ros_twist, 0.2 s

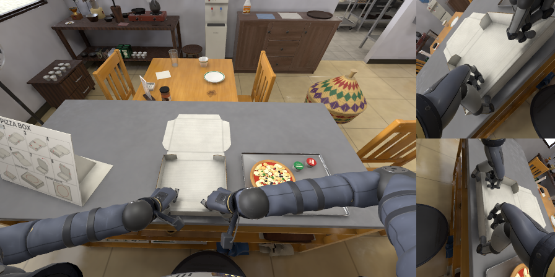R 298 -27 62, -7 -11 -99, 51 85 -13, 28, tips 16 17 107, 16 77 107, 6 43 74, -10 40 66, -22 39 59. L 325 147 25, -8 2 -100, -96 26 8, 21, tips 17 -21 107, 17 -71 105, 6 -44 73, -10 -40 65, -22 -39 59. Base. Camera 126 3 679, 64 2 -77, 4 -100 0

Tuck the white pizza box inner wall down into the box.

right_twist: {linear: {x: -0.003, y: -0.005, z: -0.013}, angular: {x: 0.00, y: 0.00, z: 0.00}}
right_gripper: {position: 0.028}
right_thumb: {thumb_x: 0.000, thumb_y: 0.000, thumb_z: 0.000}
right_index: {index_x: 0.000, index_y: 0.000, index_z: 0.000}
right_middle: {middle_x: 0.000, middle_y: 0.000, middle_z: 0.000}
right_ring: {ring_x: 0.000, ring_y: 0.000, ring_z: 0.000}
right_little: {little_x: 0.000, little_y: 0.000, little_z: 0.000}
left_twist: {linear: {x: 0.000, y: 0.000, z: 0.000}, angular: {x: 0.00, y: 0.00, z: 0.00}}
left_gripper: {position: 0.021}
left_thumb: {thumb_x: 0.000, thumb_y: 0.000, thumb_z: 0.000}
left_index: {index_x: 0.000, index_y: 0.000, index_z: 0.000}
left_middle: {middle_x: 0.000, middle_y: 0.000, middle_z: 0.000}
left_ring: {ring_x: 0.000, ring_y: 0.000, ring_z: 0.000}
left_little: {little_x: 0.000, little_y: 0.000, little_z: 0.000}
cmd_vel: {linear: {x: 0.000, y: 0.000}, angular: {z: 0.00}}
